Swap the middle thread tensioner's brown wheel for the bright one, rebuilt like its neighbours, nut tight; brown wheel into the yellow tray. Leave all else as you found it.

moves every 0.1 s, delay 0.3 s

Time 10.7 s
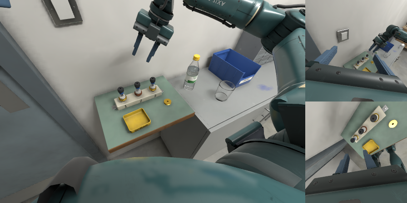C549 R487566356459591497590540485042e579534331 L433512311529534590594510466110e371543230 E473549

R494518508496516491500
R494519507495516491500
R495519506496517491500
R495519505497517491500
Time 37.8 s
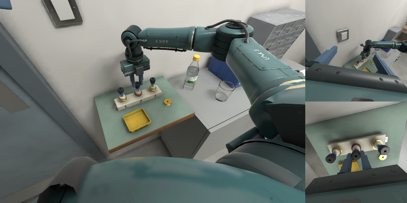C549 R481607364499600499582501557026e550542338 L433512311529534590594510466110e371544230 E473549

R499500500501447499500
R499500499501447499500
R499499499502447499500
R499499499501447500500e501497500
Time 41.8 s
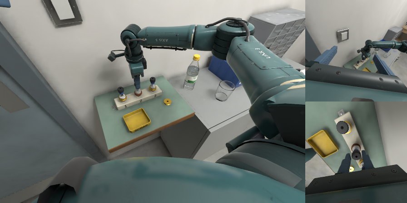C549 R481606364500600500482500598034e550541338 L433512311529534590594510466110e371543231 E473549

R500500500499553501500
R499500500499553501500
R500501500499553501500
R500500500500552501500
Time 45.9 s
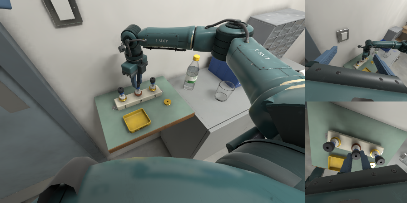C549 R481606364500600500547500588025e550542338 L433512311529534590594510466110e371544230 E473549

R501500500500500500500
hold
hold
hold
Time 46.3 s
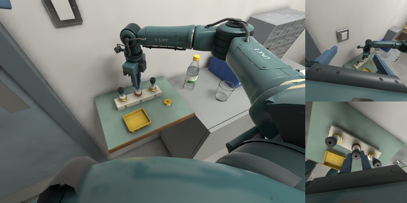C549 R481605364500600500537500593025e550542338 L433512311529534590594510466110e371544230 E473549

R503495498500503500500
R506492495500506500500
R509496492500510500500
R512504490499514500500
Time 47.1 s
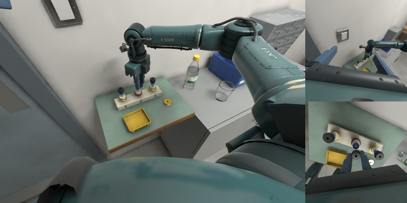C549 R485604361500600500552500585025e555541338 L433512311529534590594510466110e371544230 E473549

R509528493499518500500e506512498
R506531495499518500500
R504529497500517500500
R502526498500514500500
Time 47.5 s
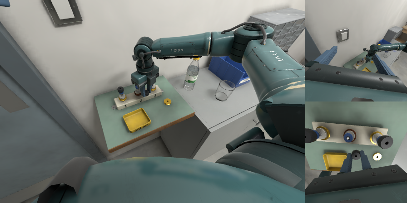C549 R492614355500600500574500568025e562543336 L433512311529534590594510466110e371543231 E473549

R500520499500509501500
R500514500
R500507500500501500500
hold
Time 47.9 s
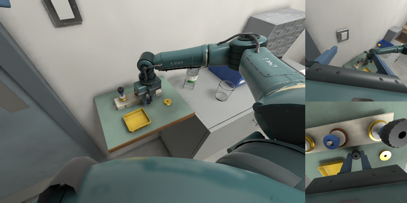C549 R493626354500600499587500549025e562549336 L433512311529534590594510466110e371543230 E473549

hold
R500501500500500500500
hold
hold
R501501500500500500511
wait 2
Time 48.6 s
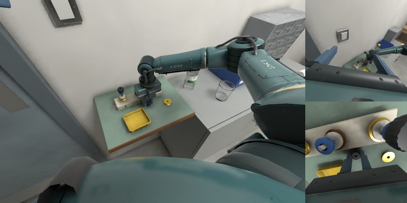C549 R493628354500600500588500547025e562551336 L433512311529534590594510466110e371543231 E473549

hold
R499494500501500501500
R499484501503500502500
R497472503507499503500
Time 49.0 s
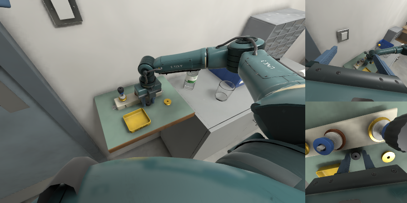C549 R494629354500600500588500547036e562551336 L433512311529534590594510466110e371543230 E473549

R494461506511499506500
R487458510513499507500
R479463515513499507500
R475475518512498507500
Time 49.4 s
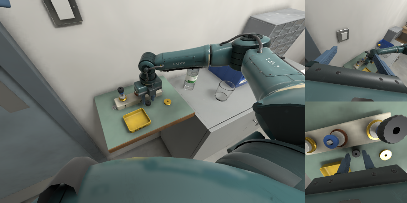C549 R493622354497600505588500548036e565548335 L433512311529534590594510466110e371543230 E473549

R477489518510499506500
R484501514507500504500e491500502
R491508508e492500502
R496509504501499501500e495502501
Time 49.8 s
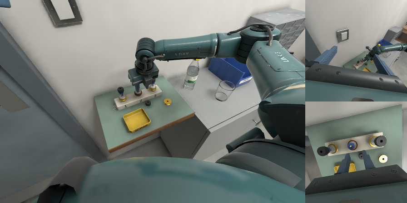C549 R485607361487596523587500549036e565543336 L433512311529534590594510466110e371543230 E473549

R498505502
hold
hold
hold
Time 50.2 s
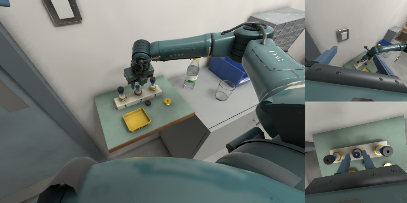C549 R481609365483594529587500550036e562543336 L433512311529534590594510466110e371543231 E473549

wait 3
R501501501
R502501501501500500500
hold
hold
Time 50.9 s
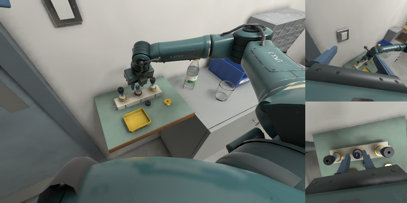C549 R480610365483594529587500550036e562544336 L433512311529534590594510466110e371543230 E473549

hold
hold
hold
R500500500500500500478
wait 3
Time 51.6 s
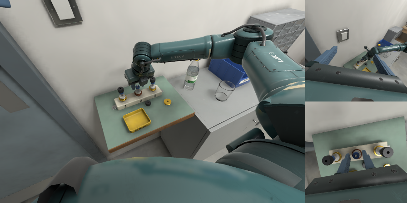C549 R481610365483594530587500550036e563544336 L433512311529534590594510466110e371543230 E473549

hold
hold
R500495500500500500493
R500486500
R502480499500501500500
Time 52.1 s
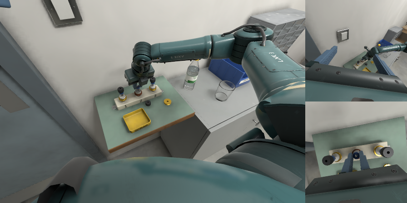C549 R481610365483594530587500550020e563544336 L433512311529534590594510466110e371543230 E473549

R505479496500501500504
R509488491
R515505485500501500500
R520522480
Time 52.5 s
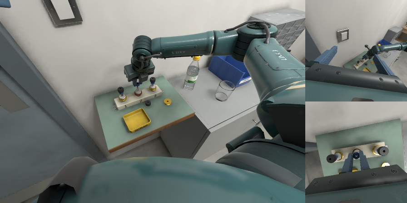C549 R481604365483594530587500549020e563542336 L433512311529534590594510466110e371543230 E473549

R523532477499501500500
R524535475500502500500
R525537475
R522535478500501500500e516511492
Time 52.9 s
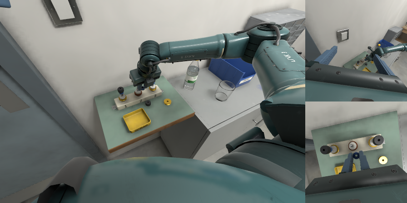C549 R488608358483594531587500549020e570542335 L433512311529534590594510466110e371543230 E473549

R518532482
R511525489
R505519495
R501511499
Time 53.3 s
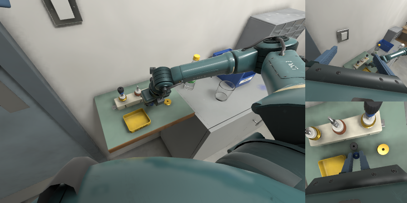C549 R498623348484594531588500547020e578548331 L433512311529534590594510466110e371543230 E473549

hold
hold
R500500500
hold
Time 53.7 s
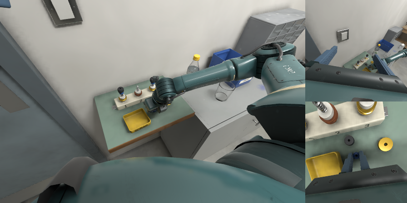C549 R500630345484594531588500547020e579552330 L433512311529534590594510466110e371543230 E473549

hold
R500500500500501500510
R500500500500501500508
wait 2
R499495500
R498486500
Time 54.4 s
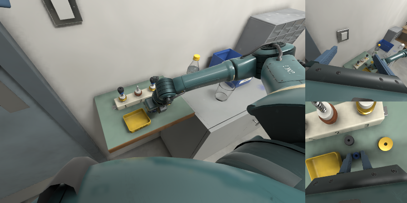C549 R500630345484594531589500546028e579552330 L433512311529534590594510466110e371543230 E473549

R493475505500499500500
R485467513
R478464520499499500500e484484509
R475463523499499500500e480483510
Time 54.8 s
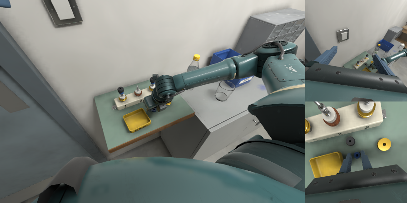C549 R500626346484594531589500546028e579551330 L433512311529534590594510466110e371543230 E473549

R474468524500498500500e476484510
R475477524500498499500e475489509
R478492523
R483510520500499500500
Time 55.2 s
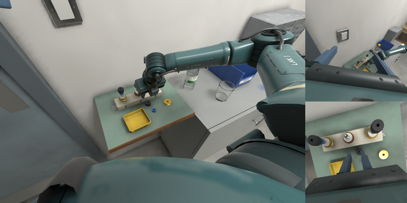C549 R490610354483594530588500548028e574545333 L433512311529534590594510466110e371543230 E473549

R490520514
R495519509
R497512504
hold
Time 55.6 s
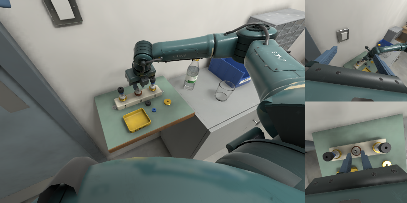C549 R482610364484594529587500550028e564543336 L433512311529534590594510466110e371543230 E473549

hold
hold
hold
R500500501
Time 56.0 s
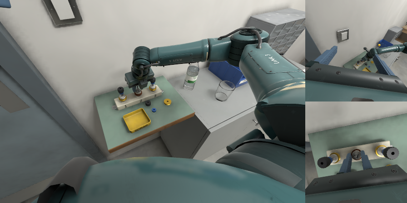C549 R481614365483594529587500550028e561546336 L433512311529534590594510466110e371543230 E473549

hold
R500500500
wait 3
R500500500500500500480
hold
hold
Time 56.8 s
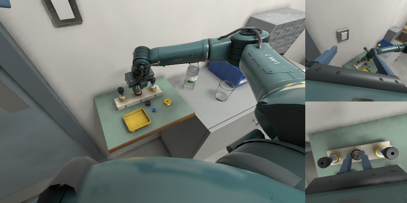C549 R481614365483594530587500550028e561546336 L433512311529534590594510466110e371543230 E473549

hold
hold
R500500500500500500495
R500495500
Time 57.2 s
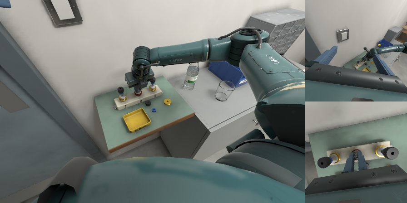C549 R481614365483594530587500550012e561546336 L433512311529534590594510466110e371543230 E473549

R500485500
R501476500
R501471499
R504473495
R509481488
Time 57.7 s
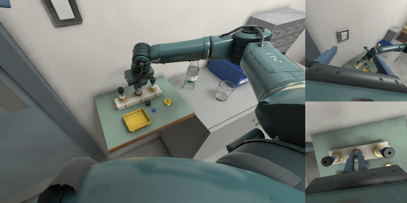C549 R481610365483594530587500550011e562544336 L433512311529534590594510466110e371543230 E473549

R517495481500501500500
R524511473
R528524467499501500500e526505491
R529529465499501500500
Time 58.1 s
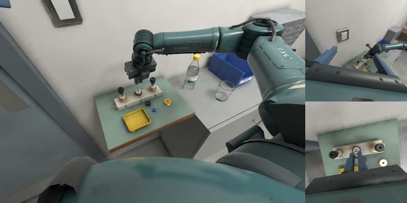C549 R483600362483594530587500550011e565540336 L433512311529534590594510466110e371543230 E473549

R529529465500501500500
R529531466500501500500
R524534472
R515536481499501500500
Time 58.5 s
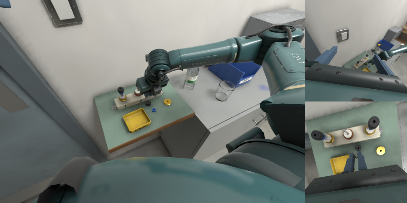C549 R495610348484594530588500548011e576542332 L433512311529534590594510466110e371543230 E473549

R508532490
R503523496
R500512499
hold
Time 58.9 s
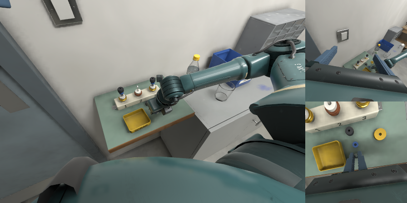C549 R504624337484594529588500547011e584549328 L433512311529534590594510466110e371543230 E473549

R500501500
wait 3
R500501500500500500533
hold
hold
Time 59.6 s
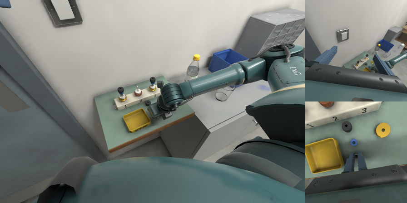C549 R505628337484594530588500547011e583552328 L433512311529534590594510466110e371543230 E473549

hold
hold
hold
R500496501
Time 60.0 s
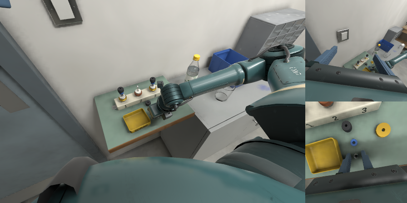C549 R505629336484594530588500547035e583552327 L433512311529534590594510466110e371543230 E473549

R499489501
R492484507e495490505
R483482519500499500500
R476482529
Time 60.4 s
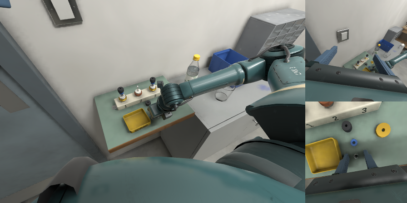C549 R505628337484594530588500547044e584552327 L433512311529534590594510466110e371543230 E473549

R472483534500499499500
R470484535
R469484535500498500500
R471487533e474493509
